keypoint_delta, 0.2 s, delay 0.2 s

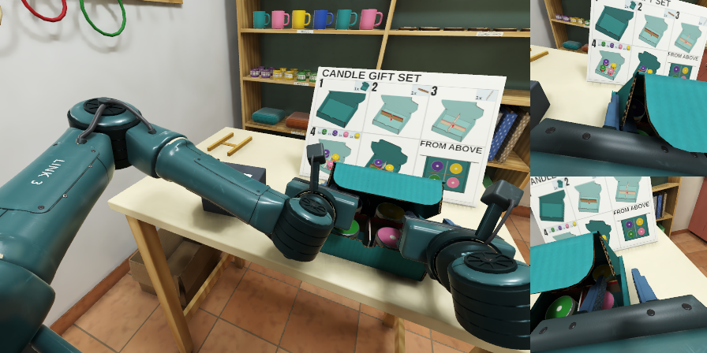R 273 285 308, 33 37 87, 93 -1 -36, 45. L 128 280 401, 40 31 86, 90 6 -44, 2. Base. Head 25 32. Camera 369, 0 53 85, 100 0 0

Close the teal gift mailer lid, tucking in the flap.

R549448468475563464478561473 L500501501496498501504499497 B500500500
